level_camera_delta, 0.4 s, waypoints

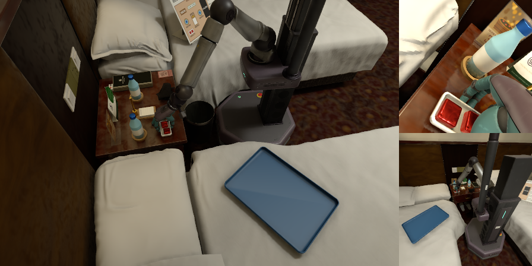R -182 964 749, 0 100 0, -98 0 -21, 47, tips 15 15 124, 24 76 126, 6 77 125, -10 42 56, -22 42 51. Base. Camera 1546, -1 80 59, 100 1 0

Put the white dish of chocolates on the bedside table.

R497504500500501500485t501518497i498491498m500492498r500500500l500500500
